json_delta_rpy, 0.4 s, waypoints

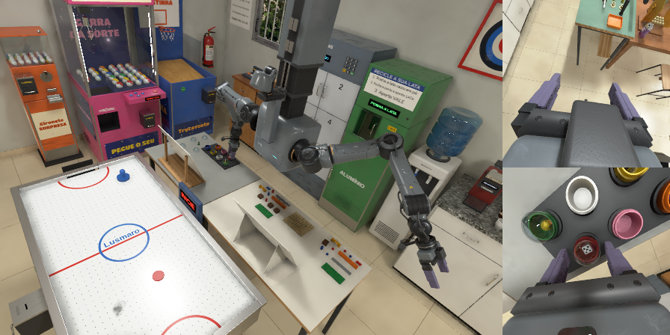R -83 -582 52, 10 -3 -99, -28 -96 0, 67. L -50 892 453, -10 70 -71, 99 14 0, 94. Base. Camera 968 933 1322, -52 -61 -60, -82 56 13

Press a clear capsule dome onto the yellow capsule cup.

{"right": {"position": {"x": 19.0, "y": -25.3, "z": 50.0}}, "left": {"position": {"x": 0.3, "y": 0.1, "z": -0.5}, "rotation": {"roll": 0.1, "pitch": 0.1, "yaw": -0.5}}, "base": {"forward": 0.2, "left": 0.3, "turn_left": 0.0}}
